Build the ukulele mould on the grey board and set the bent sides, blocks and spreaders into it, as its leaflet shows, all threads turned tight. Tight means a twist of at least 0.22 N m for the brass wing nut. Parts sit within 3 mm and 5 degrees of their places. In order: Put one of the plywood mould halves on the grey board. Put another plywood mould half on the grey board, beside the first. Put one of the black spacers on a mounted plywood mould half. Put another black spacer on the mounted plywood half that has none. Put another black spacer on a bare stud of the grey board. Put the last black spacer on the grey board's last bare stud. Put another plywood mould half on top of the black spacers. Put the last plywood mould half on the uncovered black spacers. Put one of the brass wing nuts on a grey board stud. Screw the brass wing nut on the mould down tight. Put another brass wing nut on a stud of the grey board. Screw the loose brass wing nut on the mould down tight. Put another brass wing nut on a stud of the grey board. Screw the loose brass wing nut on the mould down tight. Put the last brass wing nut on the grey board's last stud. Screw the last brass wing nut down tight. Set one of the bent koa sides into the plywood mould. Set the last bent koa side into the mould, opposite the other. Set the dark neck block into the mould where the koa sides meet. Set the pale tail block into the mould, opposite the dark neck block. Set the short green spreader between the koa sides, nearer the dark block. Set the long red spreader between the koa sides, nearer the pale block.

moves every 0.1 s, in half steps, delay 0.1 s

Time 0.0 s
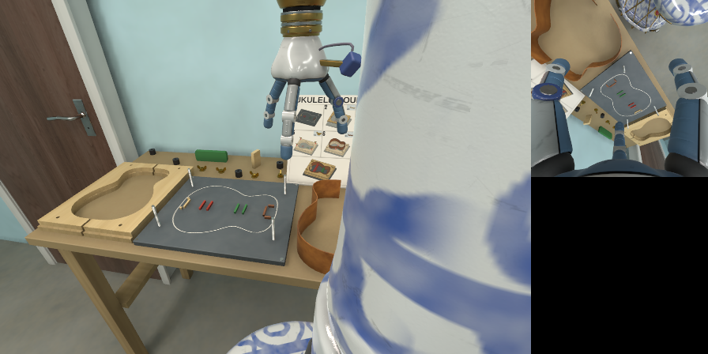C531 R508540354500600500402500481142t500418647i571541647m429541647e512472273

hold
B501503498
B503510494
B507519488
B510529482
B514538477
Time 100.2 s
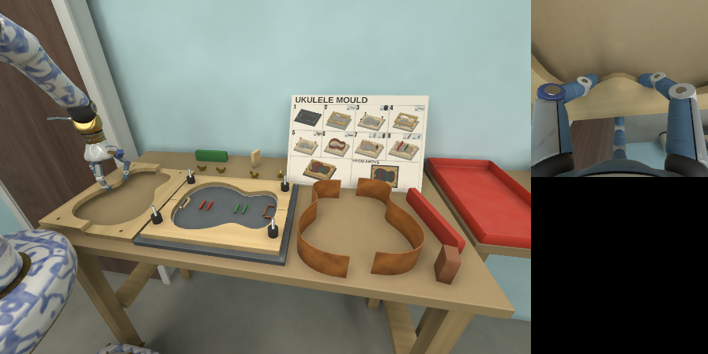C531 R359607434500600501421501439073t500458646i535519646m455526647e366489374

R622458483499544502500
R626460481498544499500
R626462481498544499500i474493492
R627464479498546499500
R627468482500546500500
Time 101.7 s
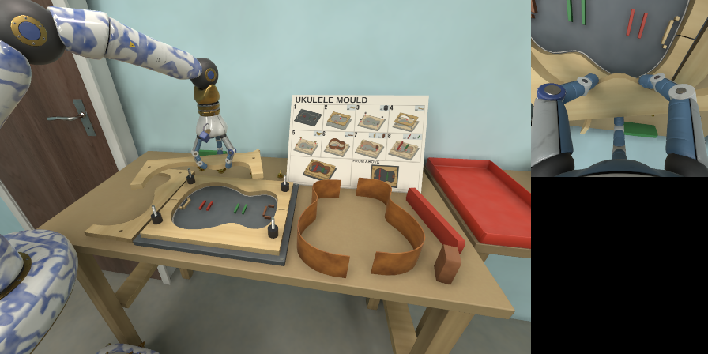C531 R458586419499600501416499554073t500458646i534520646m454526647e400500367

R591516487500534497500
R557518491501522498500
R529514495
R510510500
R502504501
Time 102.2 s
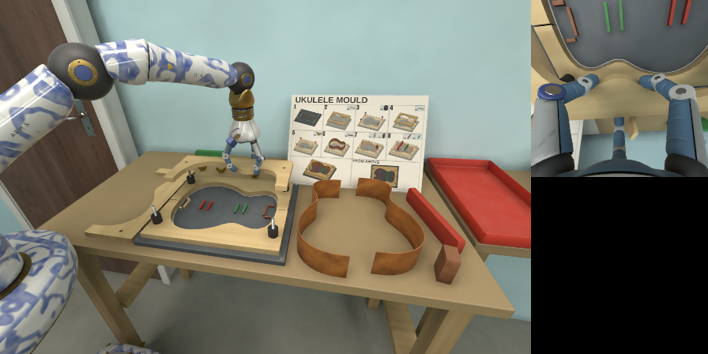C531 R478590416500600501432499574073t500459646i534521646m454526646e412515370

Rt499516496i475493492m533483492
hold
hold
hold
R499500502
R499502502502500501500
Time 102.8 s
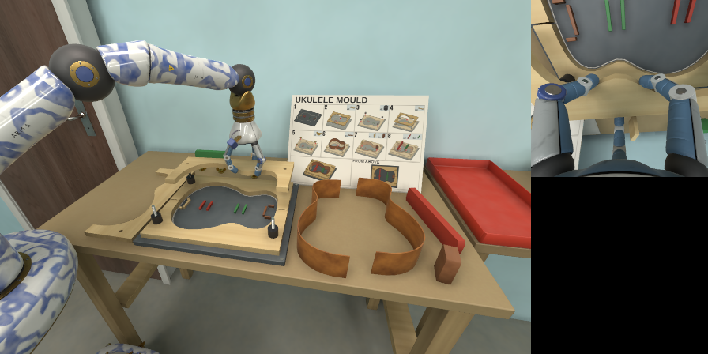C531 R478590416500600501432500573073t500459646i534521646m454526646e412515370

R499504502
R498506499502500501500
R498506499t499515497i476493493m533484492
R498506499
R500506500
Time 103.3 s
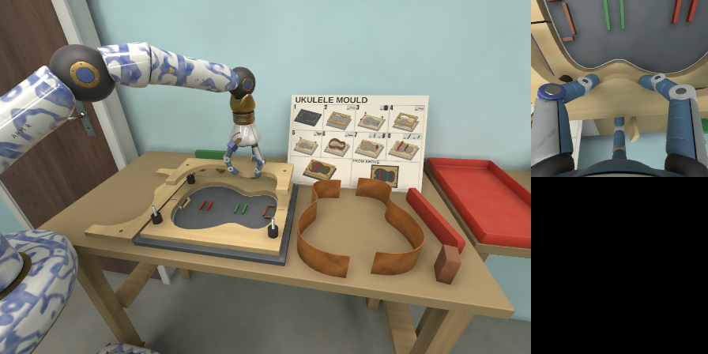C531 R478592416500600502432499573073t500459646i534521646m454526646e412515370

R500506500
R500504500
R500502500
hold
hold
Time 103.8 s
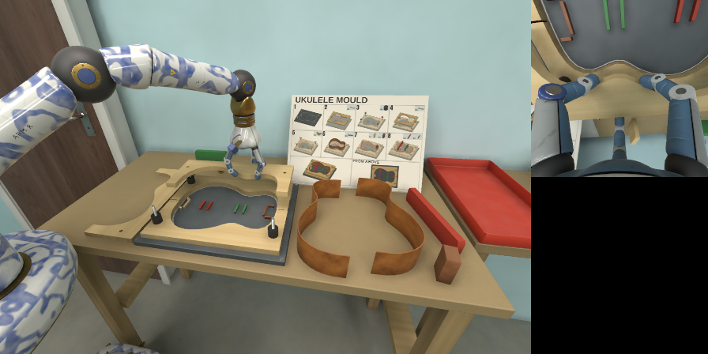C531 R478593416500600502432499573073t500459646i534521646m454527646e413516370

R498506499
R498514499
R500522500t499514497i476494493
R500524500
R500518500
R498510499
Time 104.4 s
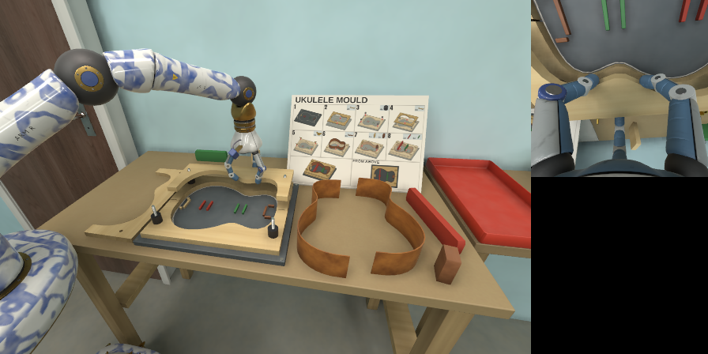C531 R478598416500600502432499573073t500459646i534521646m454527646e413517370

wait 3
R500500500t499507499i488497498m517492498
Rt500501500i499500500m500500501
Rt500499500i501500500m499500500
R500498500t500498500i501501500m499500500
R499490502t500498500i502501500m499500500
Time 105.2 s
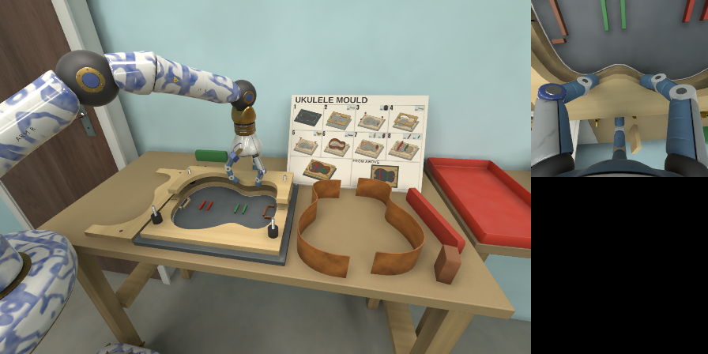C531 R478599416500600502432498573077t500458646i535522646m452528647e413517370

R500478500t500497500i502502500m499501500
R500458500t500488500i512507500m493504500
R500442500t500486500i513507500m493505500
R500444500t500490500i511505500m495503500
R500456500i505502500m499500500
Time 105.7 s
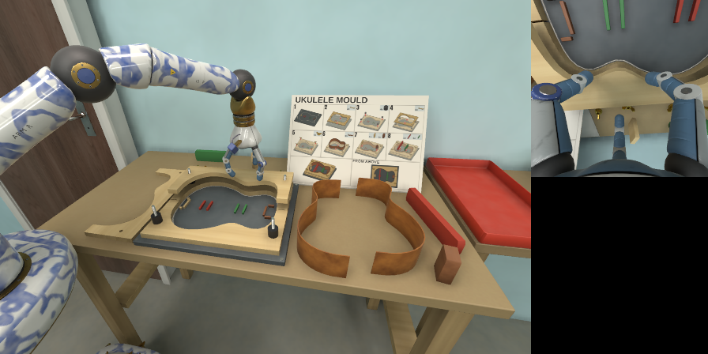C531 R478591416500600502432498573095t500447647i544527647m447531647e412515370

R500476500m502499500
Rm504498500
Rm504498500
Rm504498500
R497500500t500498500i502501500m501499500
R480500500500510500500
